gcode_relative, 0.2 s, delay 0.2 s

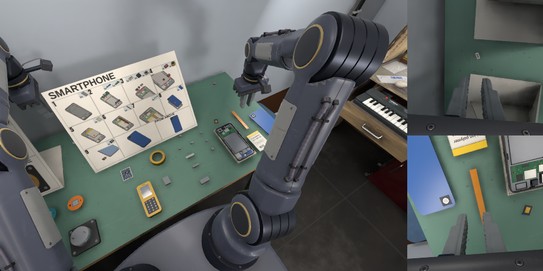R 415 -444 102, 0 1 -100, 14 99 0, 19. L 659 197 169, 0 0 -100, -100 -1 0, 16. Base. Camera 36 -37 638, 50 -29 -82, -50 -87 0

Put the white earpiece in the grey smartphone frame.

T2 G91 G1 X-0.9 Y1.6 Z-21.2 A0.0 B0.1 C0.3 S15.8
